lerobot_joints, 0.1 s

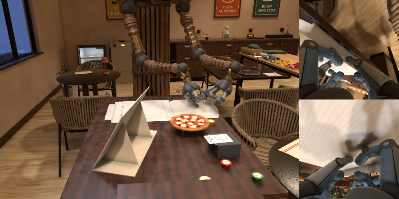R joints -35 16 4 79 0 -67 -52, 677 142 15, 39 26 -88, 6 95 31, 8, tips 0 6 175, 34 0 132, 0 34 132, -34 0 133. L joints 16 28 -6 64 30 -98 -109, 713 255 33, -3 -47 -88, 17 87 -47, 11, tips 0 -4 177, 34 0 132, 0 -34 132, -34 0 132. Torso joints 512. Base. Camera 2135 -538 624, -92 21 -33, 23 97 -2
{"right_j1.pos": -35.5, "right_j2.pos": 15.9, "right_j3.pos": 4.2, "right_j4.pos": 79.0, "right_j5.pos": 0.4, "right_j6.pos": -67.0, "right_j7.pos": -52.1, "right_grip.pos": 4, "right_thumb_x.pos": 0.0, "right_thumb_y.pos": 5.8, "right_thumb_z.pos": 174.5, "right_index_x.pos": 34.2, "right_index_y.pos": 0.1, "right_index_z.pos": 131.9, "right_middle_x.pos": 0.2, "right_middle_y.pos": 33.9, "right_middle_z.pos": 132.2, "right_ring_x.pos": -33.9, "right_ring_y.pos": 0.2, "right_ring_z.pos": 132.6, "left_j1.pos": 16.5, "left_j2.pos": 27.5, "left_j3.pos": -6.1, "left_j4.pos": 64.2, "left_j5.pos": 30.1, "left_j6.pos": -98.1, "left_j7.pos": -108.9, "left_grip.pos": 5, "left_thumb_x.pos": 0.0, "left_thumb_y.pos": -4.0, "left_thumb_z.pos": 176.5, "left_index_x.pos": 33.8, "left_index_y.pos": -0.2, "left_index_z.pos": 132.0, "left_middle_x.pos": 0.3, "left_middle_y.pos": -34.2, "left_middle_z.pos": 131.9, "left_ring_x.pos": -33.9, "left_ring_y.pos": 0.1, "left_ring_z.pos": 132.1, "t1.pos": 511.9, "forward.pos": 0.0, "left.pos": 0.0, "turn_left.pos": 0.0}

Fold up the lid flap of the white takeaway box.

{"right_j1.pos": -35.5, "right_j2.pos": 16.2, "right_j3.pos": 4.1, "right_j4.pos": 77.1, "right_j5.pos": -0.1, "right_j6.pos": -66.3, "right_j7.pos": -51.9, "right_grip.pos": 16, "right_thumb_x.pos": 0.0, "right_thumb_y.pos": -17.2, "right_thumb_z.pos": 185.6, "right_index_x.pos": 34.3, "right_index_y.pos": 0.0, "right_index_z.pos": 131.8, "right_middle_x.pos": 0.2, "right_middle_y.pos": 34.0, "right_middle_z.pos": 132.1, "right_ring_x.pos": -34.3, "right_ring_y.pos": 0.2, "right_ring_z.pos": 132.7, "left_j1.pos": 16.4, "left_j2.pos": 27.6, "left_j3.pos": -6.2, "left_j4.pos": 64.0, "left_j5.pos": 30.3, "left_j6.pos": -98.2, "left_j7.pos": -108.9, "left_grip.pos": 0, "left_thumb_x.pos": 0.0, "left_thumb_y.pos": -9.5, "left_thumb_z.pos": 173.0, "left_index_x.pos": 33.9, "left_index_y.pos": -0.2, "left_index_z.pos": 131.9, "left_middle_x.pos": 0.3, "left_middle_y.pos": -34.0, "left_middle_z.pos": 131.7, "left_ring_x.pos": -34.4, "left_ring_y.pos": 0.1, "left_ring_z.pos": 131.8, "t1.pos": 511.0, "forward.pos": 0.0, "left.pos": 0.0, "turn_left.pos": 0.0}
